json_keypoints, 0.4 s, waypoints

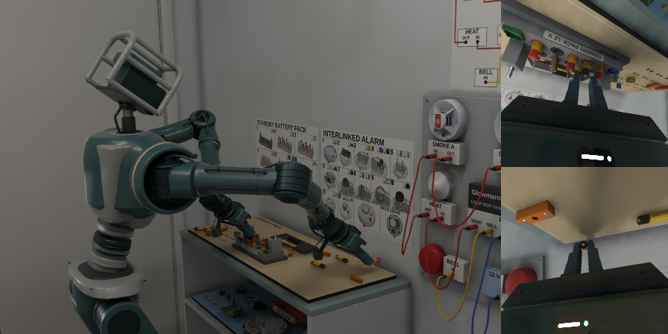R 606 -320 51, 70 -10 -71, 9 99 -5, 13. L 414 33 81, 69 17 -71, -25 97 -1, 18. Base. Camera -473 -1561 646, 48 85 -19, 87 -50 -3
{"right": {"points": [521.9, -308.5, 135.9, 604.5, -336.7, 51.9, 607.3, -304.2, 50.2]}, "left": {"points": [331.7, 12.6, 166.3, 409.3, 51.4, 81.3, 418.6, 15.0, 81.5]}, "base": [0.0, 0.0, 0.000]}

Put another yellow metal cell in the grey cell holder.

{"right": {"points": [496.2, -265.9, 207.9, 583.3, -285.1, 127.1, 577.6, -267.5, 119.3]}, "left": {"points": [328.8, 65.7, 197.9, 400.5, 93.1, 103.3, 417.1, 55.2, 114.5]}, "base": [-0.5, -0.3, 0.000]}
